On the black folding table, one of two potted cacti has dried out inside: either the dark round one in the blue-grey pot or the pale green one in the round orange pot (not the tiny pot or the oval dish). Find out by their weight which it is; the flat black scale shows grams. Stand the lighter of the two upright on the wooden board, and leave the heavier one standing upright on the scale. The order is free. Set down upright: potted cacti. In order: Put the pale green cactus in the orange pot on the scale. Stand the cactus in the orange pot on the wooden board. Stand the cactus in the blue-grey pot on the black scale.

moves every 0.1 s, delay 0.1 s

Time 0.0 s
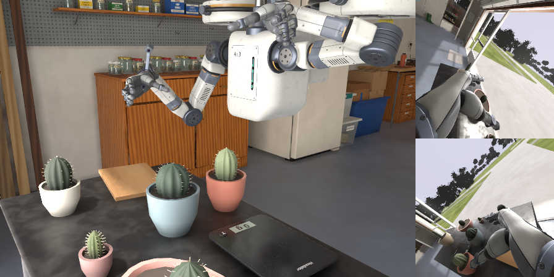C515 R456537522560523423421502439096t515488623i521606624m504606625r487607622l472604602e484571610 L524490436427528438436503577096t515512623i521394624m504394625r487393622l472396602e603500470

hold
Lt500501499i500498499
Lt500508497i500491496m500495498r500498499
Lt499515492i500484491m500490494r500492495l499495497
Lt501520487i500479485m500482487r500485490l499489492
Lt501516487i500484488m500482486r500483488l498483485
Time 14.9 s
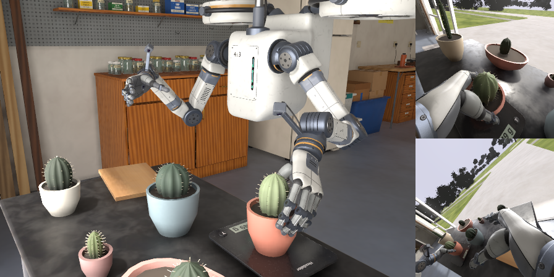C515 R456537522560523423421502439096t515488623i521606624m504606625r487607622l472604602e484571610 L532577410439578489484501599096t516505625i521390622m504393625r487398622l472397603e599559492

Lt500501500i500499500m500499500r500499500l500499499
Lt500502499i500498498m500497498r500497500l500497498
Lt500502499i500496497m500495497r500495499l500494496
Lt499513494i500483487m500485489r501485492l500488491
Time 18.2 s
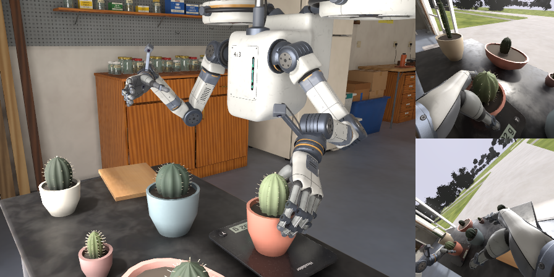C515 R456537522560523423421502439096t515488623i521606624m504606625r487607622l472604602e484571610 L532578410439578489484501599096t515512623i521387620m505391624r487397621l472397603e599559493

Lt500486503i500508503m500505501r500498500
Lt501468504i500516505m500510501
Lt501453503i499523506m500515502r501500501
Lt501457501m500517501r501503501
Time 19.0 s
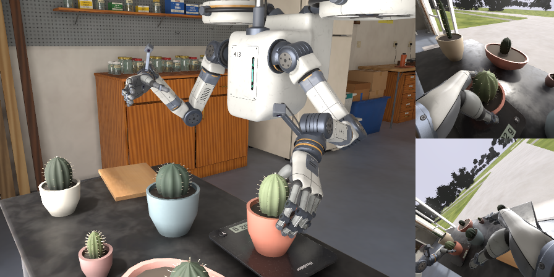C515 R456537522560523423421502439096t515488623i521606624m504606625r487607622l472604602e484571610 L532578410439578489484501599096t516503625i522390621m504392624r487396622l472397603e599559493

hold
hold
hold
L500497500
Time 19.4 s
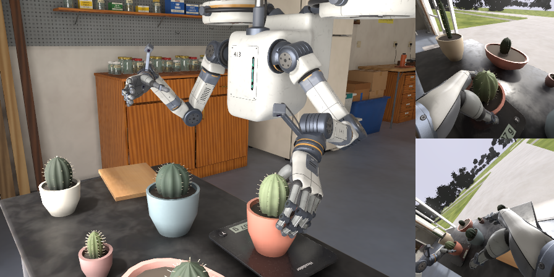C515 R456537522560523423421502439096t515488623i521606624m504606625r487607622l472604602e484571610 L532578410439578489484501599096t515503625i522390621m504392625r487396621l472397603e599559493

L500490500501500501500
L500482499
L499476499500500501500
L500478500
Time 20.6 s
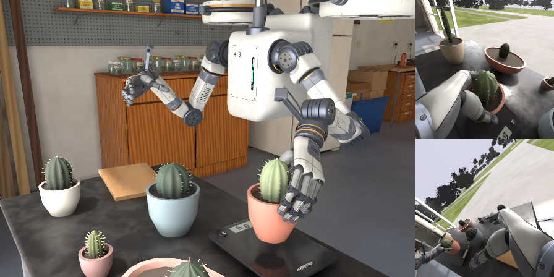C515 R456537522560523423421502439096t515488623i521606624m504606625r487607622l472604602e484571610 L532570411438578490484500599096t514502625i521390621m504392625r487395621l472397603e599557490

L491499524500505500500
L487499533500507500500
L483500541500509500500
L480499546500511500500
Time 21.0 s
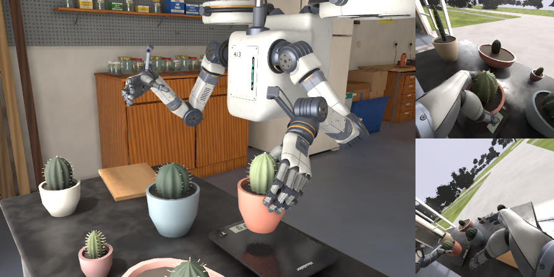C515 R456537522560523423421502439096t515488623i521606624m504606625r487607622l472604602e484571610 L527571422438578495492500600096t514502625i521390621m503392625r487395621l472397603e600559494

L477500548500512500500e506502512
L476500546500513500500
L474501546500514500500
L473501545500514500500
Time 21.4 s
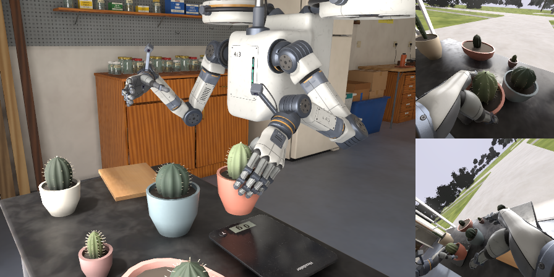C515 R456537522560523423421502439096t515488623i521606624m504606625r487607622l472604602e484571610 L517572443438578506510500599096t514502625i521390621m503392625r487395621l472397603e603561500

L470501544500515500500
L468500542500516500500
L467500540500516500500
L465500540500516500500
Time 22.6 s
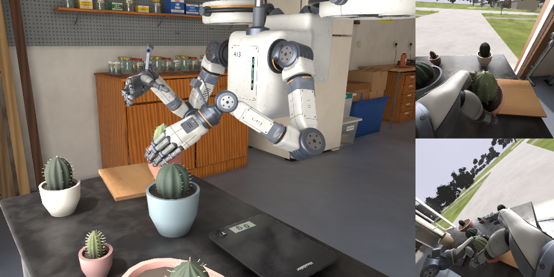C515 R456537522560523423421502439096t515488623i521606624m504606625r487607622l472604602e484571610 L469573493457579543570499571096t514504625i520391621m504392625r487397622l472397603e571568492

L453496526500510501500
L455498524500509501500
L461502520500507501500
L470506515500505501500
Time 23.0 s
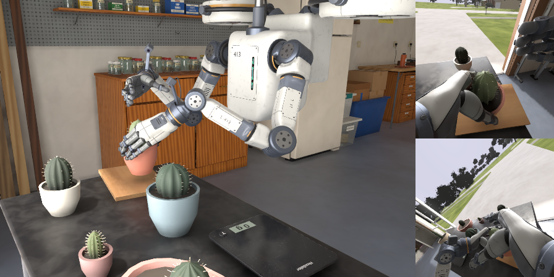C515 R456537522560523423421502439096t515488623i521606624m504606625r487607622l472604602e484571610 L450573504464579550580500560096t515504625i520391621m504392625r486397622l472397603e551567494

L482510509500503501500
L491512504e497498499
L497512501e503499497
L500508499
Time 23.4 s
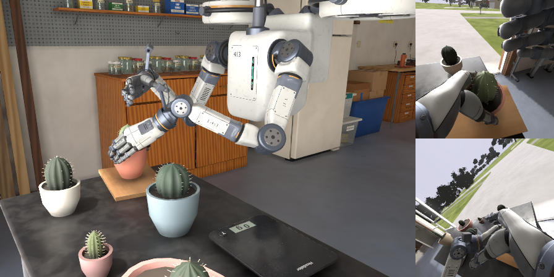C515 R456537522560523423421502439096t515488623i521606624m504606625r487607622l472604602e484571610 L443578508465579551583500556096t515504625i520391621m504393625r486397622l472397603e544566495

L501503500500500500500
L501502499
hold
Lt499465501r501503501
L500503500t499474502i499516504m502514501r501502501
Lt500491502i499505502m501505501r500501500
Lt500501500i500499499m500499499r499499500l500499500
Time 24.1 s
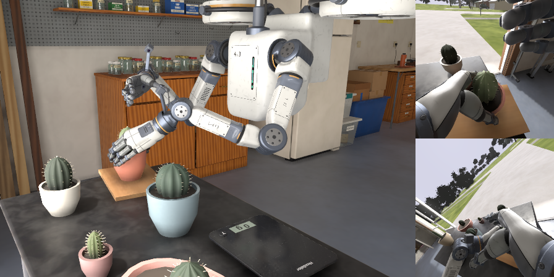C515 R456537522560523423421502439096t515488623i521606624m504606625r487607622l472604602e484571610 L443580508465579551583501556096t515504625i521391621m504393625r487397622l472397603e545566495

Lt500502500i499497498m499497498r499497499l500497498
Lt500502500i499495497m499495497r500495498l500496497
Lt500513495i499483488m500484489r501483490l499485488
Lt501528481i500483487m500483487r501480487l497478480
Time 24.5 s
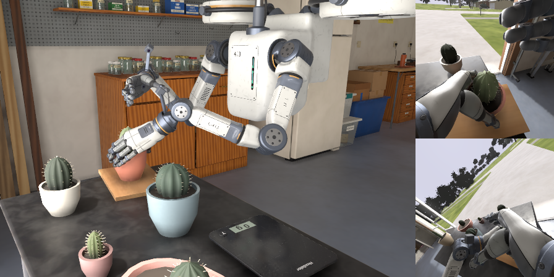C515 R456537522560523423421502439096t515488623i521606624m504606625r487607622l472604602e484571610 L443580508465579551583500556096t516511624i521387619m504389623r486394621l472397603e545566495

Lt500530473i500488491
Lt499515486m500492494r500491493l498490489
Lt498501499m500496497r500494495
L500499500t498499501
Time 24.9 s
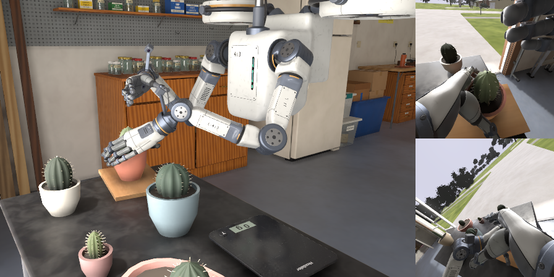C515 R456537522560523423421502439096t515488623i521606624m504606625r487607622l472604602e484571610 L443580507465579551583500556096t517538605i521370607m504372610r487374608l470377586e545566495

L502494496
L505487491
L509478483500499500500
L513471475500497500500
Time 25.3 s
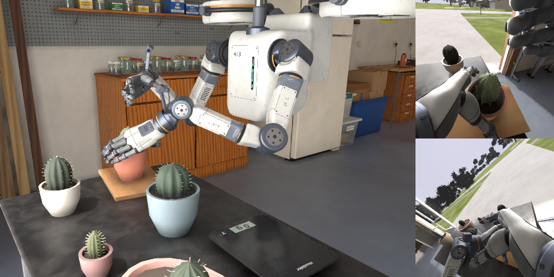C515 R456537522560523423421502439096t515488623i521606624m504606625r487607622l472604602e484571610 L444578506465579551583500556096t515537606i521370607m504370608r487370605l470376585e545565494

L519469468500494500500
L523471465500491500500
L526474462500489500500
L527477460501488500500
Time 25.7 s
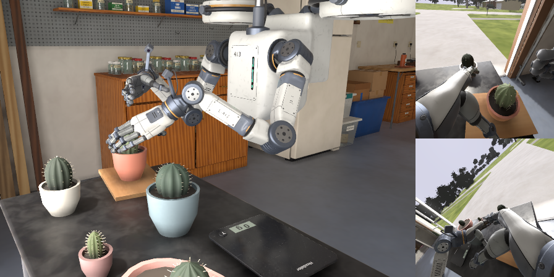C515 R456537522560523423421502439096t515488623i521606624m504606625r487607622l472604602e484571610 L452565493461579548577500563096t515537606i521370607m504370608r487370605l470376584e550562487

L528479460501488500500
L529481459500488500500
L529483459500488500500
L529485459500488500500
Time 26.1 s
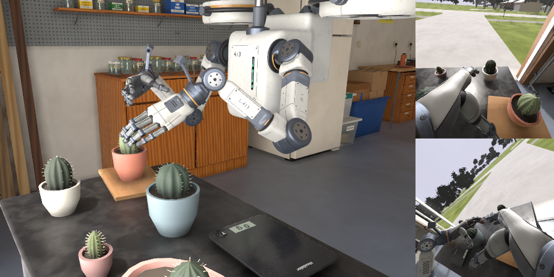C515 R456537522560523423421502439096t515488623i521606624m504606625r487607622l472604602e484571610 L464555475452578540564500577096t515537606i521370607m504370608r487370605l470376584e558559481

L530489458500489500500
L531493458500489500500
L532498458500489500500
L532504458501489500500
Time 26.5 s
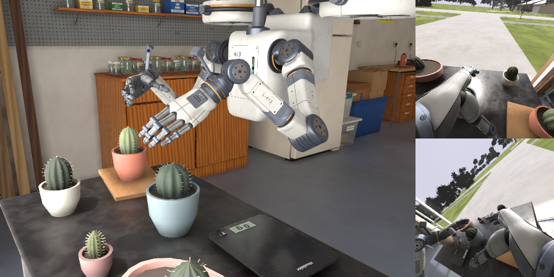C515 R456537522560523423421502439096t515488623i521606624m504606625r487607622l472604602e484571610 L477550457445578531550500587096t515537606i521370607m504370608r487370605l470376584e568556477

L532513459501489500500
L529519464500491500500
L523523471499493500500
L516524479500495500500
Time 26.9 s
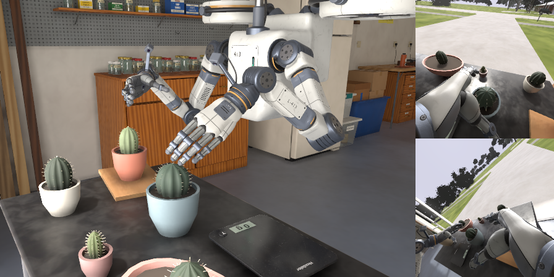C515 R456537522560523423421502439096t515488623i521606624m504606625r487607622l472604602e484571610 L490555439441577524536499593096t515537606i521370607m504370608r487370605l470376584e578556478

L506520488
L499515496
L497508500499499499500
hold
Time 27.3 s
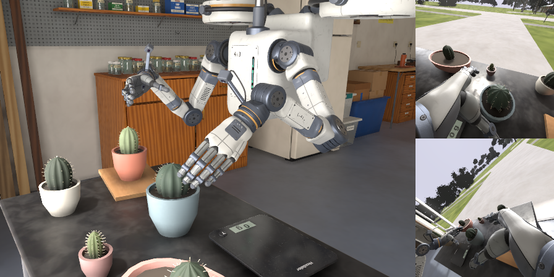C515 R456537522560523423421502439096t515488623i521606624m504606625r487607622l472604602e484571610 L494563433440577521532499595096t515537606i521370607m504370608r487370605l470376584e581558481

L499500501500500500500
hold
hold
L497505501
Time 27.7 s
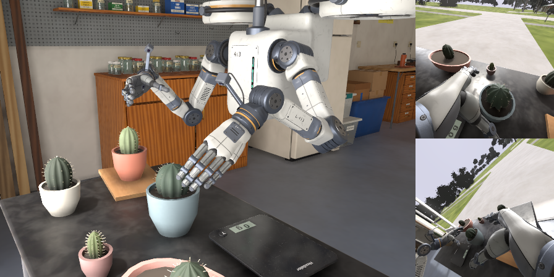C515 R456537522560523423421502439096t515488623i521606624m504606625r487607622l472604602e484571610 L493564433440577521532499595096t515537606i521370607m504370608r487370605l470376584e581558481

L493511502
L487519504
L482525506500500501500
L481527507
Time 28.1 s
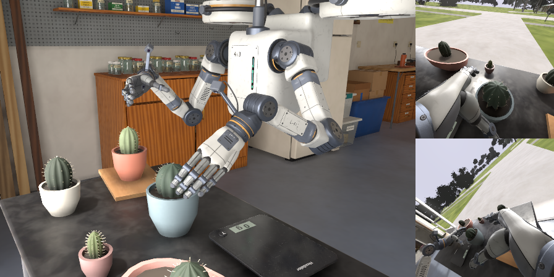C515 R456537522560523423421502439096t515488623i521606624m504606625r487607622l472604602e484571610 L489570434440577521532499595096t515537606i521370607m504370608r487370605l470376584e579560483

L483524506
L486517505
L491512504
L496506502
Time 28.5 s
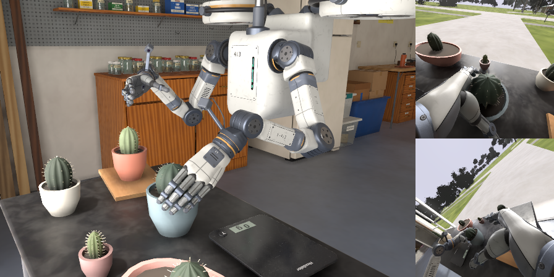C515 R456537522560523423421502439096t515488623i521606624m504606625r487607622l472604602e484571610 L482579437440577521532500595096t515537606i521370607m504370608r487370605l470376584e574564486

hold
hold
L500500500t500496505i500506505m500505505r500505504l502505506
Lt500495506
Lt500496504i500506504m500506504r500505504l501505505
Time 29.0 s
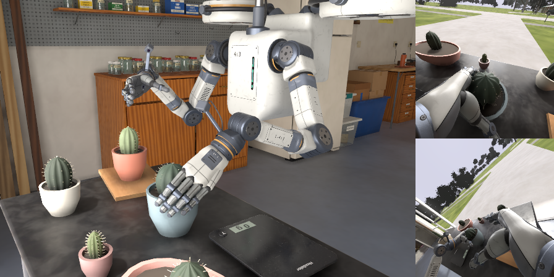C515 R456537522560523423421502439096t515488623i521606624m504606625r487607622l472604602e484571610 L482580437439577520532500595096t515535608i521373610m504372611r487372607l471379588e574564487

Lt500496503i500505504m500506504r500504504l501505505
Lm500506504r500504504
Lt500497502i501504503m500505504r500505504l500504504
Lt500497502i501500500m500505504r500506504l500505504
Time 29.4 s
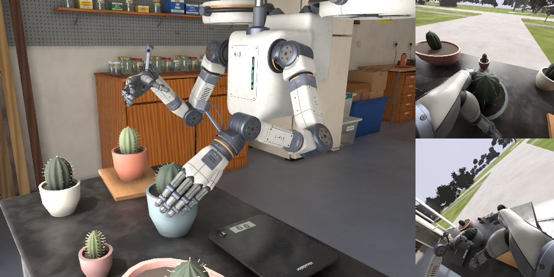C515 R456537522560523423421502439096t515488623i521606624m504606625r487607622l472604602e484571610 L482580437439577520532500595096t515530613i521378614m504380616r487378612l472384594e573564487

Lt500497502m500505503r500506504l500505504
Lt500496502m500505503r500505503l500505503
Lt500496503m500501500r500505503l500505503
Lt500496503r500505503l500505504
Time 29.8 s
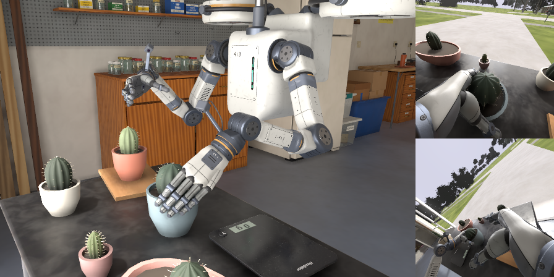C515 R456537522560523423421502439096t515488623i521606624m504606625r487607622l472604602e484571610 L482580437439577520532500595096t515525616i521378614m504383620r487385617l472391599e574564487

Lt500496503r500499500l500505504
Lt500495502r500499499
Lt500496502l500503502
Lt500497501l500501500
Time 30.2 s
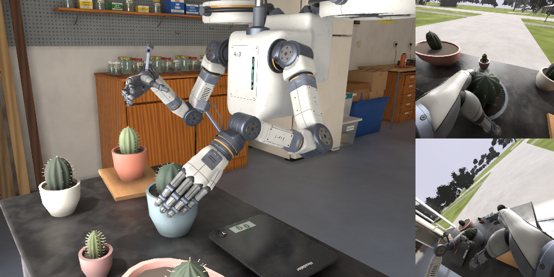C515 R456537522560523423421502439096t515488623i521606624m504606625r487607622l472604602e484571610 L482580437439577520532500595096t515520619i521378614m504382619r487385617l472397603e574564487

Lt500498501l500499500
Lt500496503
hold
Lt500496502l500498499
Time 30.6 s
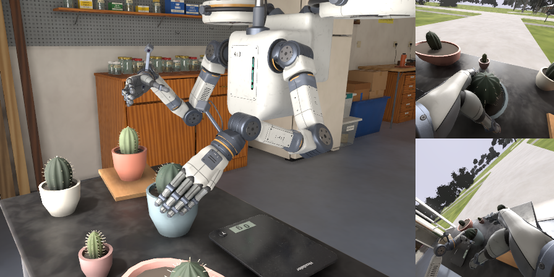C515 R456537522560523423421502439096t515488623i521606624m504606625r487607622l472604602e484571610 L482580437440577521532500595096t514518621i521378614m504382619r487385617l472396603e574564487

Lt501483504i499507503m500504501r500501501l500492495
Lt501467505i499514506m500509502r500504501
Lt502455503i499520508m500514503r500507502
Lt501461502i500520507m501515503r501508503
Lt500465502i500520507r501507502
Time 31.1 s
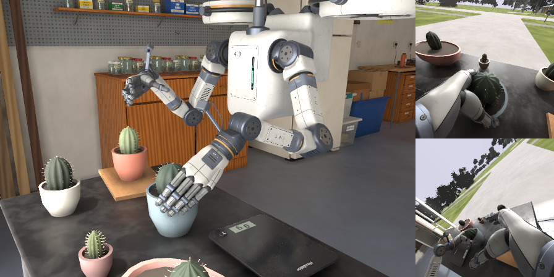C515 R456537522560523423421502439096t515488623i521606624m504606625r487607622l472604602e484571610 L482580437439577520532500595096t515506623i521380615m504383619r487386617l472390598e574564487

hold
Lr500507502
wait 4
L499499500
L499493500
L499486499
L499478499499500501500
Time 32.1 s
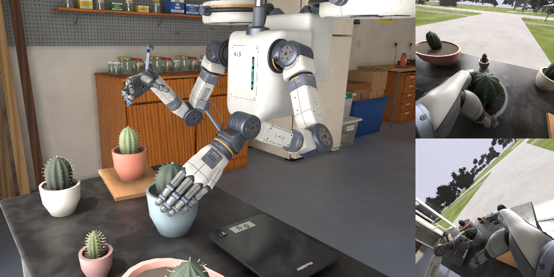C515 R456537522560523423421502439096t515488623i521606624m504606625r487607622l472604602e484571610 L482580437440577521532499595096t514507623i521381615m503384619r487386617l472390598e573564487

L500475499
L501480500
hold
hold
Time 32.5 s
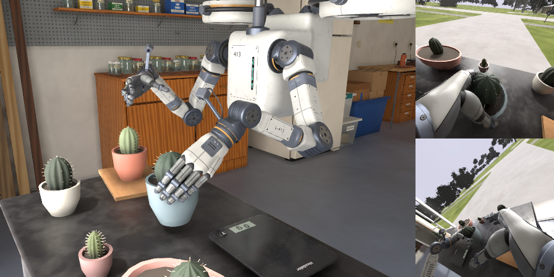C515 R456537522560523423421502439096t515488623i521606624m504606625r487607622l472604602e484571610 L482573437439577520532500595096t513507623i521381615m503384619r487386617l472390598e573563485

L501497499
L502496499
L506495497499499500500
L512493495499497500500
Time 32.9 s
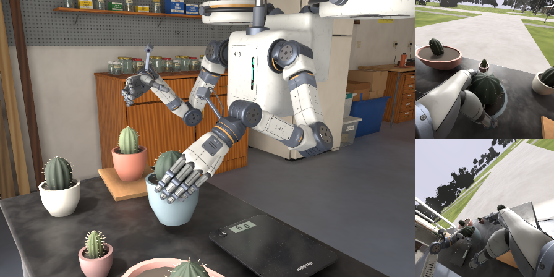C515 R456537522560523423421502439096t515488623i521606624m504606625r487607622l472604602e484571610 L482572437439577520532500595096t513507623i521381615m503384619r487386617l472390598e573563484

L521491491499495500500
L529489487500493500500t502466501m501516503r501508503
L537487483500490500500
L542487480499489500500
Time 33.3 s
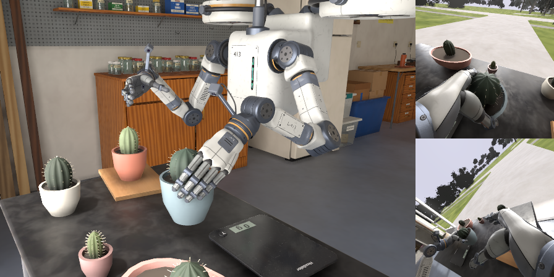C515 R456537522560523423421502439096t515488623i521606624m504606625r487607622l472604602e484571610 L492569432438577515523500597096t513507622i521381615m503384619r487386617l472390598e578562485

L545490479499488499500
L545492479500488500500
L546495478500488500500
L545496477499488499500
